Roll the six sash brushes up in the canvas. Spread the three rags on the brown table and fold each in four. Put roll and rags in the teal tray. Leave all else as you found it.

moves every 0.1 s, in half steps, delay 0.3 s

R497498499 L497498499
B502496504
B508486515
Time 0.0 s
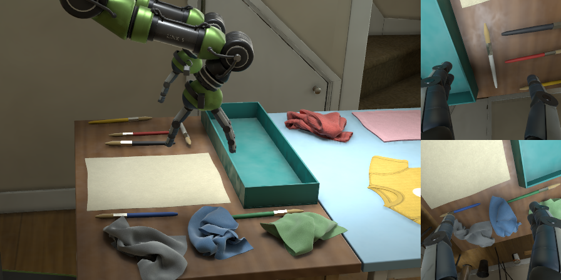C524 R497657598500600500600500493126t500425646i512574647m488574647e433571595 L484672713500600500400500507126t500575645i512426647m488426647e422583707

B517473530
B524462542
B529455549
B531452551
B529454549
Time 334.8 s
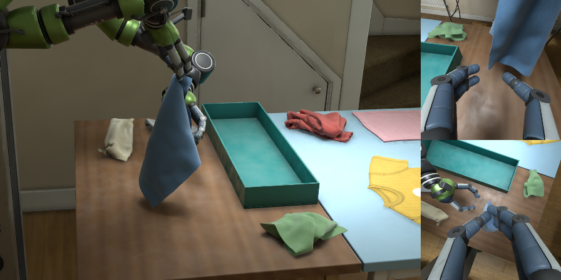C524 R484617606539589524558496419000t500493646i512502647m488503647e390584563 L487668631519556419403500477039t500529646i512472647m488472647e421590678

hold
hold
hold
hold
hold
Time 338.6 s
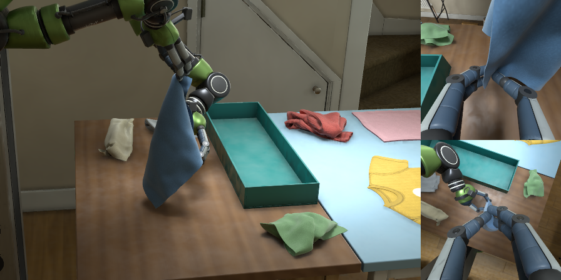C524 R484617606539589524558496419000t500493646i512502647m488503647e390584563 L491677616509556418401500489002t500509646i512492647m488488646e447581672

Lt500494499m500505500
Lt500497499i500504499m500506500
Li500504498m500507499
Lt500495498i500505498m500505499
Lt500490496i500509496m500505497
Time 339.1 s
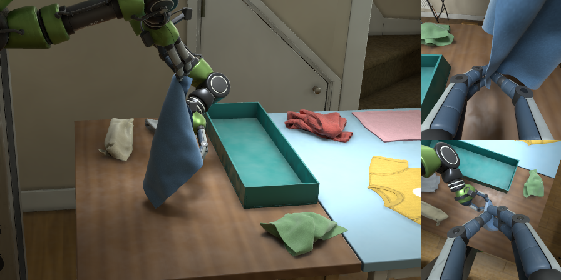C524 R484617606539589524558496419000t500493646i512502647m488503647e390584563 L491677616509556418401500489000t500507647i512494649m488492648e447581672

Lt500485493i500512494m500509495
Lt500482491i500515493m500511494
hold
hold
Lt500484492
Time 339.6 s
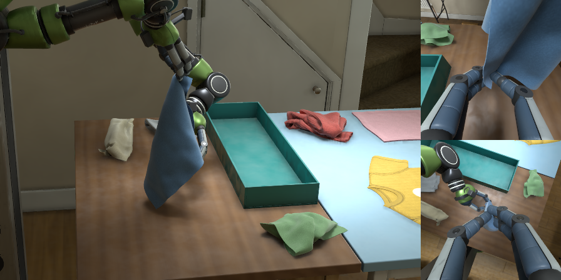C524 R484617606539589524558496419000t500493646i512502647m488503647e390584563 L491677616509556418401500489000t500506647i512494648m488495647e447581672

hold
hold
hold
hold
hold
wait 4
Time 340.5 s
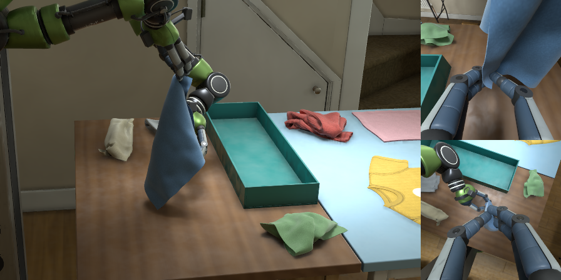C524 R484617606539589524558496419000t500493646i512502647m488503647e390584563 L491677616509556418401500489000t500506646i512494648m488495647e447581672

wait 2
R497498499500504500500 L497496506503498498500
R500498496500506500500 L494492515507496496500
R500498491501510502500 L491486526513494495500
R500498488501512502500 L489482534517492493500
R502498487504516503500 L489476541520490491500
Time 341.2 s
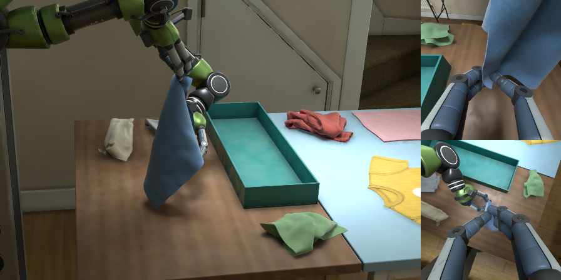C524 R484617606539589524558497418000t500493646i512502647m488503647e389584563 L491677616509556418401500489000t500506646i512494648m488495647e446582672

R504498486504518503500 L486472545520490491500
R506500485504518503500 L489470545522488490500
R508502486504518503500 L488468544522488490500
R507504487504518503500 L490466543524488489500
R508504489505518504500 L490466543524488489500
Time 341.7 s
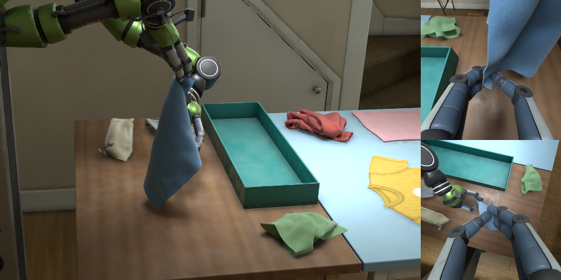C524 R485617603540589521548499412000t500493646i512502647m488503647e387583565 L489672625518567428402508483000t500506646i512494648m488495646e421590676

R508506489503518505500 L491464542524488489500
R508506491502520503500 L493464541522488490500
R509508492504520503500 L494462538522490490500
R510510494504518503500 L494462538524490489500
R513510495504518503500 L496460537524490489500
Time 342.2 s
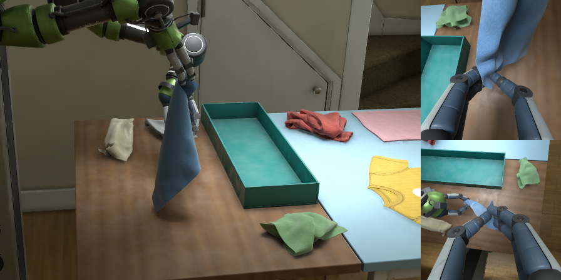C524 R487618600540590518535503406000t500493646i512502647m488503647e387583566 L487665635530577444405520476000t500505646i512494648m488496646e405591678

R514510497504518503500 L497460536524488489500
R515512498504518503500 L499460535524488489500
R516514500504518503500 L499460535524488489500
R517514502504518503500 L500458532524488489500
R518514504505520504500 L502456531525488491500
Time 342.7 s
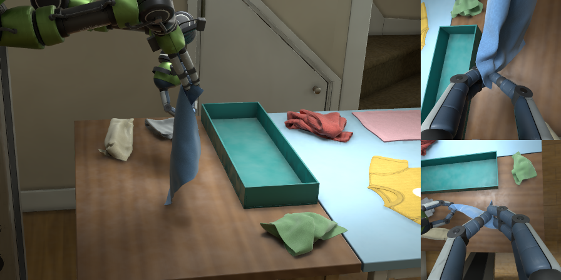C524 R490620599540590515522506403000t500493646i512502647m488503647e387583567 L487657643539582459409531474000t500505646i512494648m488496646e397591679

R518516504505518504500 L503456530525488491500
R519516505504518503500 L505456529524488489500
R520516507504518503500 L506456527524488489500
R519518510504518503500 L508454526524488489500
R520518512504520503500 L508454526522488490500
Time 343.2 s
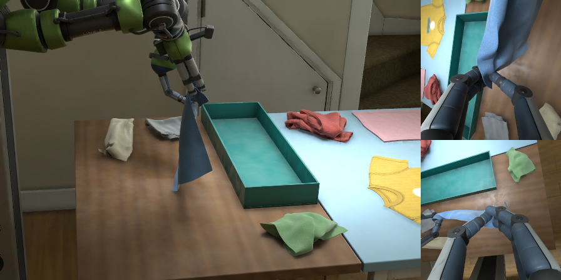C524 R495624599539591512507510401000t500493646i512499646m488503647e389584565 L488647652550585481415544472000t500505646i512494648m488496646e390590681

R520518512502518503500 L507454524522490490500
R519516513504518503500 L507456521522490490500
R519516513504516503500 L508460518521490493500
R513514511504512503500 L508468514517492493500
R509510508501508502500 L505476509513494495500
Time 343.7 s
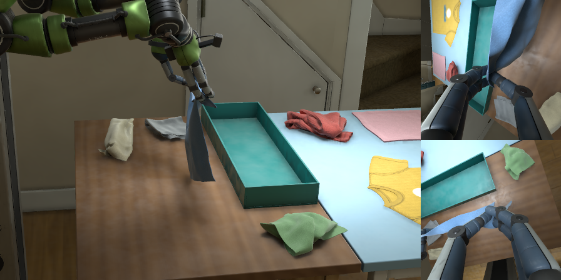C524 R500628602538592509492513401000t500493646i512499646m488503647e393585563 L490637658557582500421555474000t500505646i512494648m488496646e388590682

R505506504501506502500 L503486505
L501494502503498498500
hold
R498498501
hold
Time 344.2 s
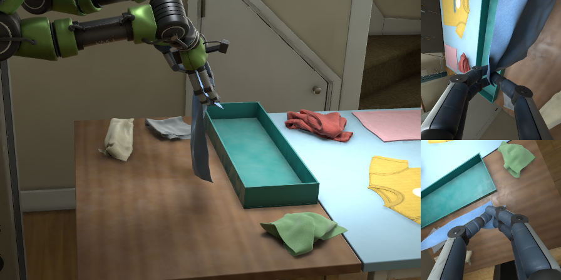C524 R502631604537593507484514402000t500494646i512499646m488503647e395586563 L491631660560579511424561476000t500505646i512494648m488496646e389590683

hold
hold
hold
hold
hold
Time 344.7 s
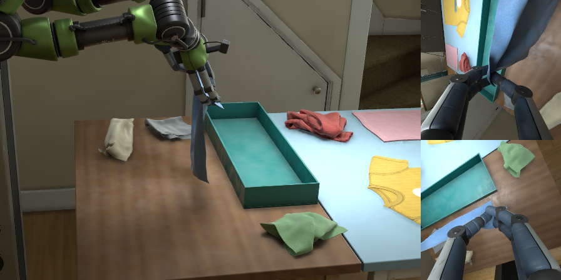C524 R503631604537593507483514402000t500494646i512499646m488503647e395586562 L491631660561579512425561476000t500505646i512494648m488496646e389590683

hold
hold
hold
hold
hold
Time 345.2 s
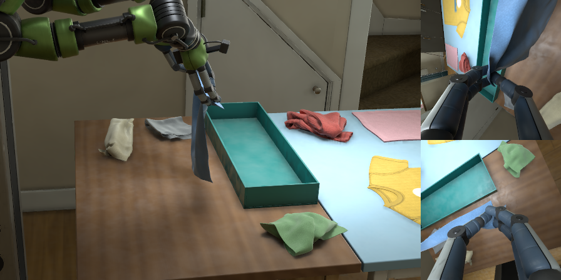C524 R503631604537593507483514402000t500494646i512499646m488503647e395586562 L491631660561579512425561476000t500505646i512494648m488496646e389590683

hold
hold
hold
hold
hold
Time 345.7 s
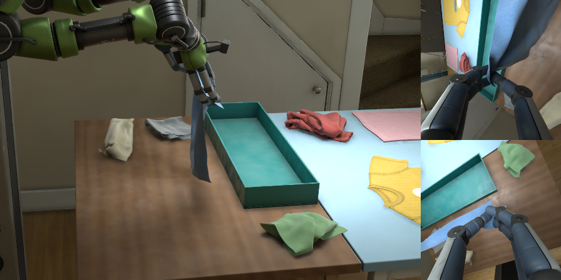C524 R503631604537593507483514402000t500494646i512499646m488503647e395586562 L491631660561579512425561476000t500505646i512494648m488496646e389590683

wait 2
R503508501 L501506502
R505518502 L505518502
R505532502501500497500 L505532502502500499500
R502542499 L503544501
R492548498 L492548498502502499500
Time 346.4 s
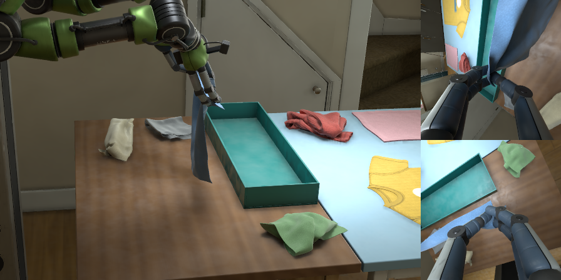C524 R503632604537593507483514402000t500494646i512499646m488503647e396586563 L492632661561579512425561476000t500505646i512494648m488496646e390590683

R482548496500500500500 L482548496
R473546497499500503500 L472544495501502502500
R469542494 L468542495501502502500
R467540494499500503500 L465542495502504503500
R464540493498500505500 L465540495
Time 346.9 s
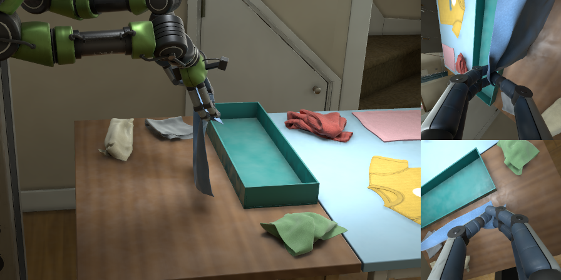C524 R502641604538592508483515402000t500494646i512499646m488503647e395586562 L491642660561578512425562478000t500505646i512494648m488496646e388590683

R464538493 L462540494500502504500
R464538493498500505500 L463538491
R464538493 L461538492500502504500
R462536494498500505500 L461536492500502504500
R462536494498500505500 L462536494500502504500
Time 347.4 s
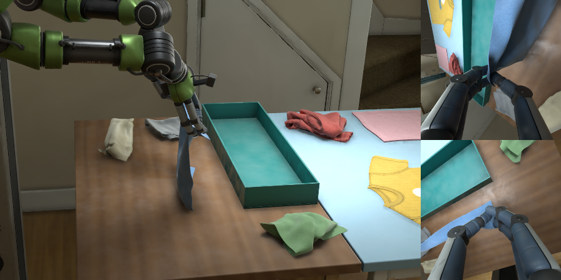C524 R494652602534594507483513402000t500494646i512499646m488503647e390584561 L482652659559580512423560479000t500505646i512494648m488496646e383588686

R462536494498500505500 L462536494500502504500
R461536492500500504500 L461536492
R461536492498500505500 L461536492499502503500
R461536492498500505500 L459536493500502504500
R461536492499500507500 L459536493498502505500
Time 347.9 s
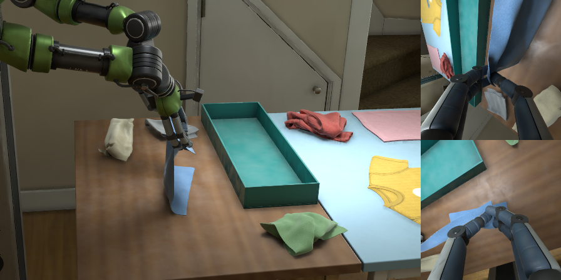C524 R485660600531595506482511402000t500494646i512499646m488503647e386582559 L474660657557582511421558481000t500505646i512494648m488496646e380587690

R461536492 L461536492
R463536491498500505500 L461536492499502503500
R462534494498500505500 L461536492500502504500
R462534494499500507500 L459536493
R461536492499500507500 L461534492500502504500
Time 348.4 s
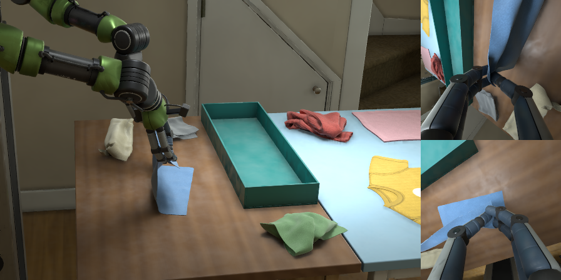C524 R477668599526596505482510402000t500494646i512499646m488503647e383580558 L465669655554583510419555482000t500505646i512494648m488496646e378586694

R461536492 L461534492
R461536492498500505500 L461534492499502503500
R461534492498500505500 L459536493499500503500
R463534491498500505500 L459536493498500505500
R461534492499500507500 L459536493
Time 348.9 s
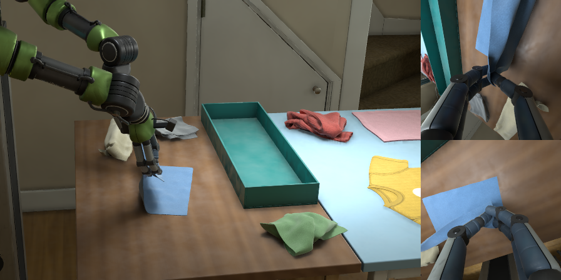C524 R468676597522597504482509402000t500494646i512499646m488503647e381579557 L456677654552585510417553483000t500505646i512494648m488496646e378585698

R461534492499500507500 L461534492
R461534492498500505500 L459534493499502503500
R459534493498500505500 L458534491500502504500
R459534493499500507500 L458532491
R458532491499500507500 L458532491500500504500
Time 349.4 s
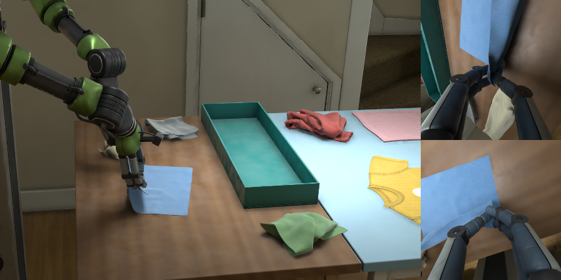C524 R459684595517598503481507402000t500494646i512499646m488503647e380579556 L447685652550586510416551483000t500505646i512494648m488495646e381585702

R458532491499500507500 L458532491498500505500
R458530491498498508500 L457530492
R458528491 L457526492497500504500
R464520493498500505500 L461520492
R469512494498500505500 L471512493499500503500
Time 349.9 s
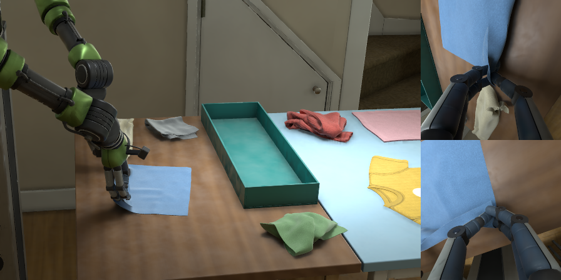C524 R450692593512599503481505402000t500494646i512499646m488503647e380578554 L438692650548587509414549483000t500505646i512494648m488495646e386585705

R482506496 L482506496
L492502498499500503500
hold
hold
hold
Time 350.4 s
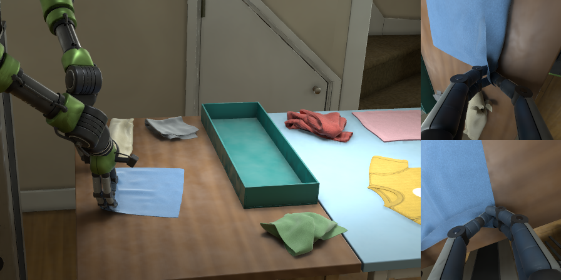C524 R444695592509600502481503402000t500494646i512499646m488503647e380578551 L432695649547588509414547483000t500505646i512494648m488495646e389585708

hold
hold
R503500501
hold
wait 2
R506490503501494497500 L505494502
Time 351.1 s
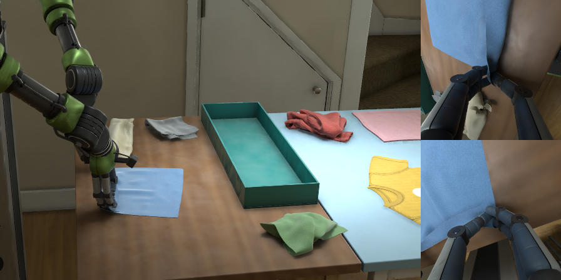C524 R444695592509600502481503402000t500494646i512499646m488503647e381578551 L432695649546588509413547483000t500505646i512494648m488495646e389585708

R515482506501486497500 L511486503
R525468507502476495500 L518478504502500499500
R532460507501468493500 L524472505501500497500
R534456508501464490500 L528468505
R534456508500462488500 L529466507501500497500
R534458508500462488500 L528464505501500497500
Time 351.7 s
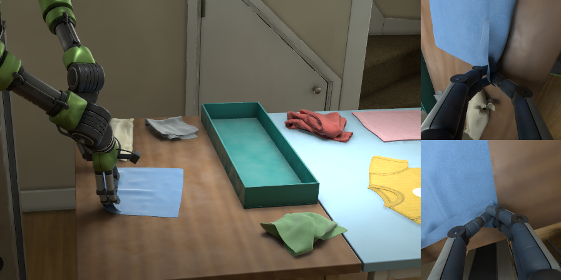C524 R447691593511599503491504400000t500494646i512499646m488503647e378578556 L434692649546588509413547483000t500505646i512494648m488495646e387585707

R534460508498462488500 L528464505503500496500
R533460506498462488500 L528466505
R532462507498462488500 L528466505500500496500
R529462507498462488500 L528466505500498496500
R529464507497462486500 L528466505
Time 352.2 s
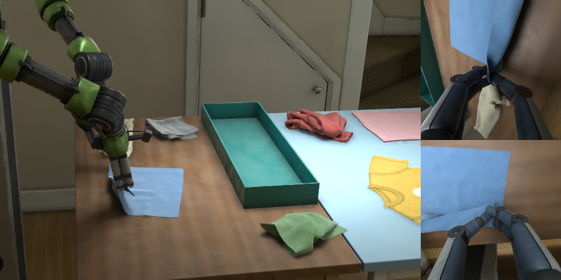C524 R455681595519598507521503402000t500494646i512499646m488503647e379578561 L440685651548587509414549483000t500505646i512494648m488495646e382584706

R529464507497464486500 L528466505
R529466507497464486500 L528466505501500497500
R529466507497464486500 L528466505500500496500
R529468507497464486500 L528466505
R528468505496464484500 L529466507501498497500
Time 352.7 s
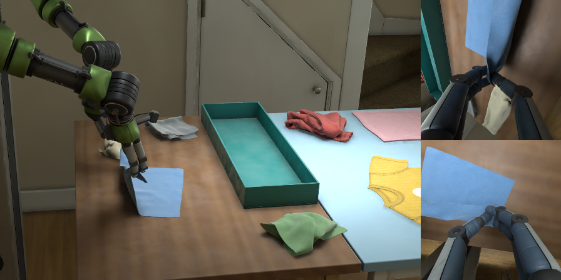C524 R462673597526596512548497412000t500494646i512499646m488503647e380579562 L446677652550586509415550482000t500505646i512494648m488495646e378584704

R528470505496464484500 L529466507501498497500
R526470506496462484500 L528466505500498496500
R528470505496464484500 L528466505
R528470505496464484500 L528466505503498496500
R525470504496464484500 L531466506503498496500
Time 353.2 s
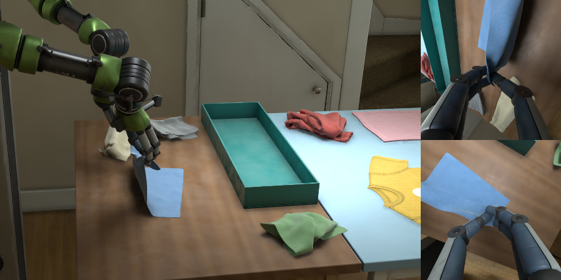C524 R468666598534593517570488430000t500494646i512499646m488503647e383581562 L453669653551585510417552482000t500505646i512494648m488495646e375584701

R525472504496464484500 L531466506
R525472504496464484500 L528466505500500496500
R527472503496464484500 L528466505500498496500
R527472503495464482500 L528466505
R525474504496464481500 L529468507500498496500
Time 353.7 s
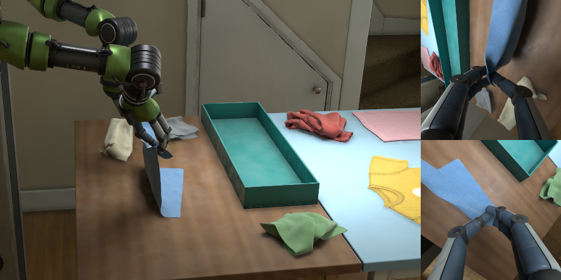C524 R474659600539589525585476453000t500494646i512499646m488503647e386582562 L459662654553584511418554481000t500505646i512494648m488495646e375584698

R527474503496464481500 L529468507
R527474503496464484500 L529468507
R527474503495466482500 L531466506501498497500
R527476503495466482500 L531468506500498496500
R527476503495466482500 L531468506500498496500
